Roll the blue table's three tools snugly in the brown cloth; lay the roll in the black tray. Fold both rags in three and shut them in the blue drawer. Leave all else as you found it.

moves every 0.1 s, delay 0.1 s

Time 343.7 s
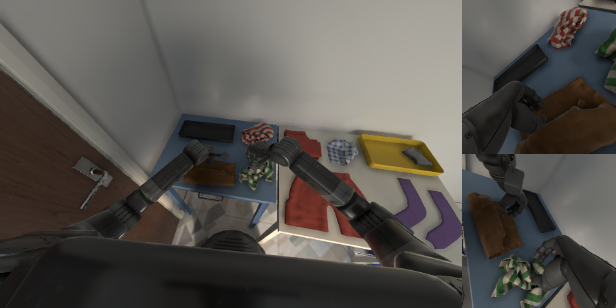C555 R526645339500600500450500587028t515525624i523569625m506569625r490540566l479539560e598612269 L476664350498600491489491401014t515468624i521439625m504438625r487438622l472436609e418621274 E505555

L500507503
L501508502
L501508502
L500509500
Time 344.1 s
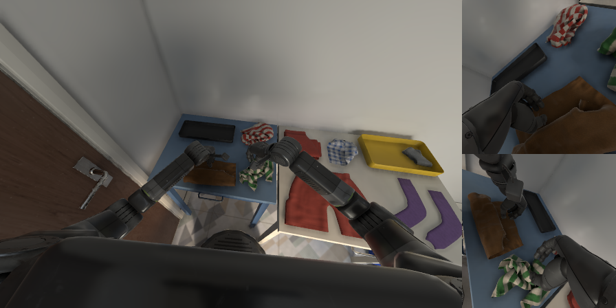C555 R527645339500600500450500587028t515525624i523569625m506569625r490540566l479539560e598612269 L476667352498600492489491401014t515468624i521439625m504438625r487438622l472436609e419621275 E505555

L500508500
L500509499
L500509499
L500510499
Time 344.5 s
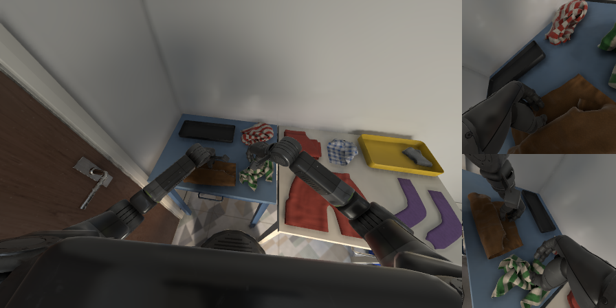C555 R527645339500600500450500587028t515525624i523569625m506569625r490540566l479539560e598612269 L476671352498600491489491401014t515468624i521439625m504438625r487438622l472436609e420622274 E505555

L499507499
L499504499
hold
hold
